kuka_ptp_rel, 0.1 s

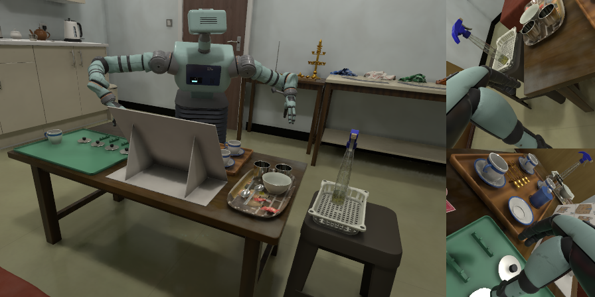R joints 7 86 9 108 133 -68 -43, 481 -375 114, -1 1 -100, 36 93 0, 71, tips 13 -2 105, 18 81 106, 3 81 105. L joints -9 63 40 134 84 -82 48, 450 419 165, 0 0 -100, -100 0 0, 81, tips 13 11 103, 18 -89 104, 3 -89 105. Torso joints 19. Base. Camera 1735 -55 497, -93 11 -36, 10 99 6

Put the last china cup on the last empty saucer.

R: PTP_REL {A1 -3.50, A2 -1.32, A3 3.85, A4 -2.57, A5 0.87, A6 -1.07, A7 -0.91}
